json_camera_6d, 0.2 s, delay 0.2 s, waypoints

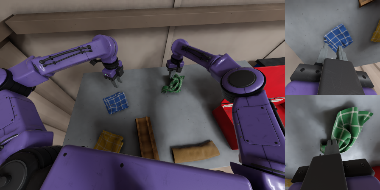R 201 -135 712, 0 56 83, 99 -14 9, 3. L -134 -65 558, 3 56 83, -39 77 -50, 30. Base. Head 9 56. Camera 601, 0 -56 -83
{"right": {"position": [0.201, -0.135, 0.712], "rotation": [-0.161, -0.821, 0.548, 0.987, -0.136, 0.087], "gripper": 0.003}, "left": {"position": [-0.134, -0.065, 0.558], "rotation": [0.919, 0.308, -0.247, -0.393, 0.769, -0.504], "gripper": 0.030}, "base": [0.000, 0.000, 0.000], "head": [0.151, 0.978]}

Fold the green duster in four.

{"right": {"position": [0.198, -0.158, 0.651], "rotation": [-0.251, -0.802, 0.542, 0.968, -0.207, 0.141], "gripper": 0.002}, "left": {"position": [-0.126, -0.074, 0.553], "rotation": [0.915, 0.184, -0.359, -0.351, 0.801, -0.484], "gripper": 0.030}, "base": [0.000, 0.000, -0.001], "head": [0.151, 0.976]}
